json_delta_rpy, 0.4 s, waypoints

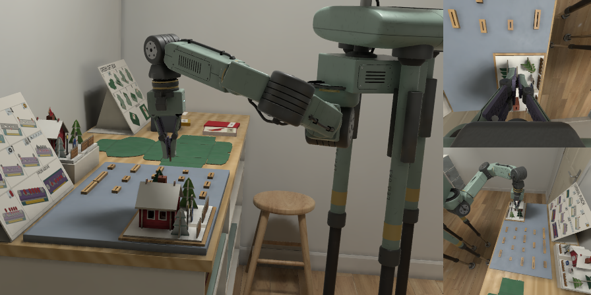R 633 -39 170, -9 2 -100, -92 37 9, 3. Base. Camera 958 1400 516, -30 -93 -22, -96 29 5

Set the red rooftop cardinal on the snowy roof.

{"arm": {"position": {"x": 34.9, "y": 91.0, "z": 10.0}, "rotation": {"roll": 1.1, "pitch": 1.3, "yaw": 0.0}, "grip": 0.00}, "base": {"forward": -0.1, "left": 0.0, "turn_left": 0.0}}
